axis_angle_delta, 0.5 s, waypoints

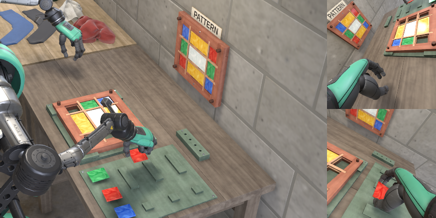R 454 -271 73, 1 21 -98, 100 0 1, 46, tips 15 16 124, 23 78 125, 7 77 125, -10 41 61, -22 40 55. L 453 322 116, 0 0 -100, -70 71 0, 26, tips 15 -26 125, 24 -67 126, 7 -67 125, -10 -40 66, -22 -39 59. Base. Camera -173 -1449 1159, 43 71 -57, 88 -48 7

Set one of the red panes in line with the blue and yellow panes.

right position: 3.2 11.6 -0.1; rotation: 1.00 -0.03 0.01 8.9; gripper: 3.2; thumb: 0.0 0.4 0.0; index: 0.0 -0.3 0.0; middle: 0.0 -0.2 0.0; ring: 0.0 0.1 -0.1; little: 0.0 0.0 -0.2
left position: 0.0 0.0 0.0; gripper: 2.6; thumb: -0.1 0.0 0.0; index: 0.0 0.0 0.0; middle: 0.0 0.0 0.0; ring: 0.0 -0.1 0.0; little: 0.0 0.0 0.0
base: 0.0 0.0 0.0
